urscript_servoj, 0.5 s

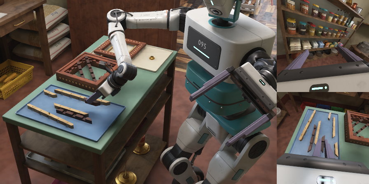R joints 88 34 -107 110 -131 102 130, 508 -257 79, 43 -53 -73, -78 -63 0, 13. L joints 15 64 46 138 66 -93 -124, 425 425 440, 95 8 -29, 20 -88 44, 128. Torso joints 306. Base. Camera 885 931 967, -38 -73 -57, -89 45 1
servoj([1.5304, 0.5893, -1.8615, 1.9242, -2.2886, 1.7810, 2.2679]) # right
rq_move(229) # right
servoj([0.2615, 1.1103, 0.8064, 2.4154, 1.1584, -1.6214, -2.1707]) # left
rq_move(0) # left
set_torso([0.306])
set_base([0.000, 0.000, 0.0000])

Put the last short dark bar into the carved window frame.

servoj([1.5943, 0.8013, -1.8148, 1.8706, -2.2063, 1.8201, 2.2282]) # right
rq_move(255) # right
servoj([0.2603, 1.1080, 0.8075, 2.4172, 1.1573, -1.6222, -2.1718]) # left
set_base([0.000, 0.000, -0.0003])
